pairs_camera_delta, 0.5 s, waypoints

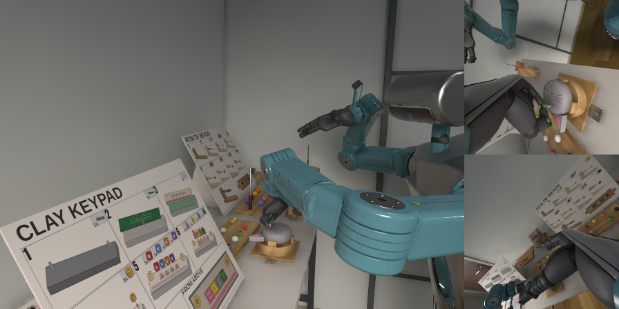R 256 -86 1012, -55 26 -80, -74 29 60, 96, tips 15 -12 123, 21 106 124, 4 106 125. L 91 173 881, -41 79 45, -59 15 -80, 2, tips 18 -34 106, 18 -58 108, 7 -44 64. Camera 408, 0 -98 -18

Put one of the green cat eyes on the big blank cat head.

R: position x=+0 y=+0 z=+0 rotation rx=+0.0 ry=+0.0 rz=+0.1 | L: position x=+2 y=+1 z=+1 rotation rx=+2.4 ry=+0.2 rz=-1.0 grip=-1 thumb thumb_x=+1 thumb_y=-2 thumb_z=-1 index index_x=+0 index_y=+3 index_z=-2 middle middle_x=+0 middle_y=+0 middle_z=+1
